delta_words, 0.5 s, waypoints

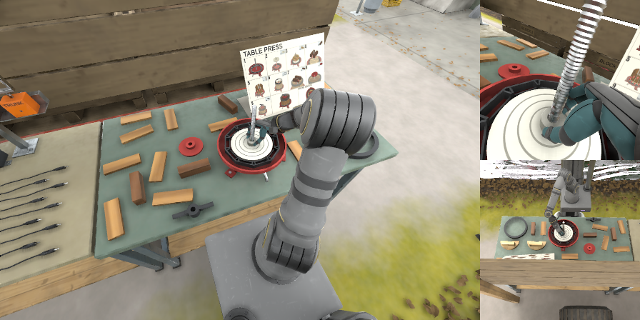R 49 568 491, -43 87 -23, -48 0 88, 27, tips 14 18 105, 21 58 106, 6 58 105. Base. Camera 654, 0 82 57, 100 0 0

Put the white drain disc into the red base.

R right 0 open 9t500494500i500506500m500506500
